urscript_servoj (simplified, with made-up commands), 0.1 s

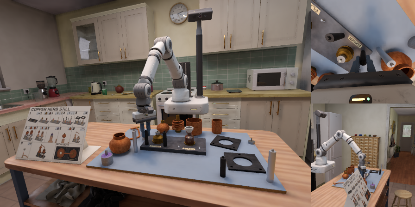R joints 9 47 89 0 45 125, 657 -93 89, 0 0 -100, 73 -69 0, 18. Torso joints 583. Base. Camera 1360 196 402, -93 -30 -20, -29 95 -7
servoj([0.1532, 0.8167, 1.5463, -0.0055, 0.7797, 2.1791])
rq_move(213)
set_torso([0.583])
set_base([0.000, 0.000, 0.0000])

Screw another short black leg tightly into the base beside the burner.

servoj([0.1517, 0.8148, 1.5451, -0.0033, 0.7848, 2.7376])
rq_move(236)
